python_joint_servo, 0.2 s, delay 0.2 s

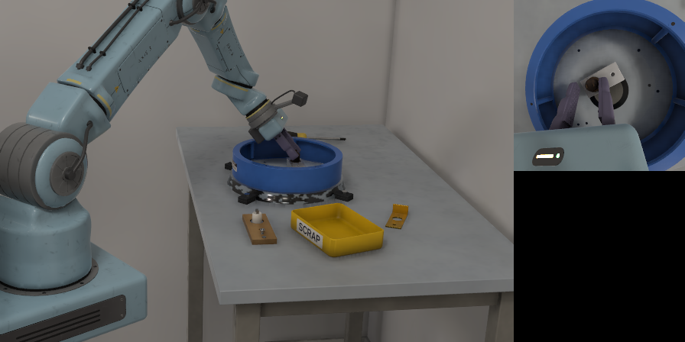R joints -15 51 8 86 -81 59 -79, 693 105 66, 41 -51 -75, -77 -63 1, 30. Torso joints 459. Camera -506 -1114 609, 63 70 -32, 75 -66 3
arm.servo_j([-0.265, 0.889, 0.145, 1.493, -1.419, 1.035, -1.373])
arm.gripper.move(0.030)
torso.move(0.459)

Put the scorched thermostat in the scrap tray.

arm.servo_j([-0.263, 0.901, 0.143, 1.478, -1.419, 1.032, -1.377])
